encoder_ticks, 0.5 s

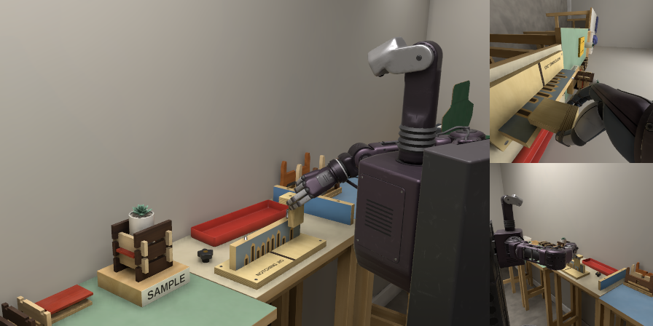R joints 91 61 -97 124 89 -25 -65, 475 -66 134, 72 26 -65, -34 94 0, 45, tips 12 10 105, 20 67 105, 6 68 105, -8 35 48, -18 34 43. Torso joints 627. Base. Camera -636 802 641, 81 -51 -28, -53 -85 1
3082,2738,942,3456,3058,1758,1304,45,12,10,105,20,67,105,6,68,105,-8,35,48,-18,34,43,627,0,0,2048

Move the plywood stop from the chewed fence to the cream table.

3110,2748,963,3451,3100,1721,1343,30,14,29,101,20,57,104,5,58,103,-8,35,48,-18,35,43,627,0,0,2048
